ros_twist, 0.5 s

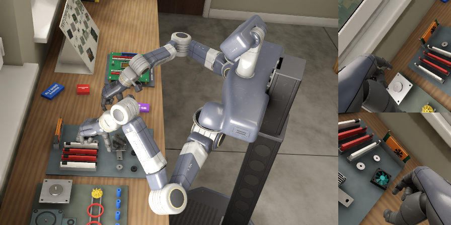R 526 66 109, 0 0 -100, 80 60 0, 19, tips 15 23 124, 15 71 126, 6 43 74, -10 40 66, -21 39 59. L 431 396 251, 1 0 -100, -100 0 -1, 72, tips 15 13 123, 15 -106 123, 6 -43 74, -10 -40 66, -21 -39 59. Base. Camera -51 1276 1293, 19 -73 -66, -93 -35 11

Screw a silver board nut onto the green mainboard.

right_twist: {linear: {x: 0.002, y: 0.046, z: 0.021}, angular: {x: 0.00, y: 0.00, z: 0.00}}
right_gripper: {position: 0.020}
right_thumb: {thumb_x: 0.000, thumb_y: 0.000, thumb_z: 0.000}
right_index: {index_x: 0.000, index_y: 0.000, index_z: 0.000}
right_middle: {middle_x: 0.000, middle_y: 0.000, middle_z: 0.000}
right_ring: {ring_x: 0.000, ring_y: 0.000, ring_z: 0.000}
right_little: {little_x: 0.000, little_y: 0.000, little_z: 0.000}
left_twist: {linear: {x: 0.000, y: -0.001, z: 0.000}, angular: {x: 0.00, y: 0.00, z: 0.00}}
left_gripper: {position: 0.072}
left_thumb: {thumb_x: 0.000, thumb_y: 0.000, thumb_z: 0.000}
left_index: {index_x: 0.000, index_y: 0.000, index_z: 0.000}
left_middle: {middle_x: 0.000, middle_y: 0.000, middle_z: 0.000}
left_ring: {ring_x: 0.000, ring_y: 0.000, ring_z: 0.000}
left_little: {little_x: 0.000, little_y: 0.000, little_z: 0.000}
cmd_vel: {linear: {x: 0.000, y: 0.000}, angular: {z: 0.000}}
